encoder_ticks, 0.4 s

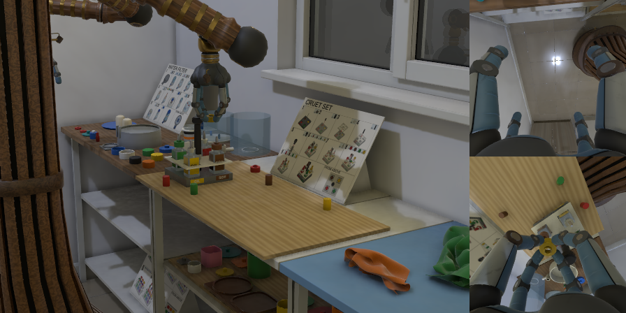R joints 36 60 -100 116 58 -95 -20, 522 -26 238, 1 0 -100, -19 98 0, 29, tips 0 -24 178, 25 0 177, 0 25 178, -24 0 177. L joints 21 68 101 130 -66 -96 -20, 110 655 309, 0 0 -100, 66 -75 0, 195, tips 0 110 179, 110 0 179, 0 -110 179, -110 0 179. Torso joints 560. Base. Camera -548 -2062 698, 48 84 -25, 87 -49 0
2453,2730,914,3364,2708,972,1824,29,0,-24,178,25,0,177,0,25,178,-24,0,177,2282,2821,3194,3532,1296,950,1815,195,0,110,179,110,0,179,0,-110,179,-110,0,179,560,0,0,2048

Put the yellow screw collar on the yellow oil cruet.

2448,2697,887,3432,2682,935,1924,14,0,-16,174,15,0,173,0,15,173,-14,0,172,2281,2821,3193,3533,1296,950,1815,195,0,110,179,110,0,179,0,-110,179,-110,0,179,560,0,0,2048
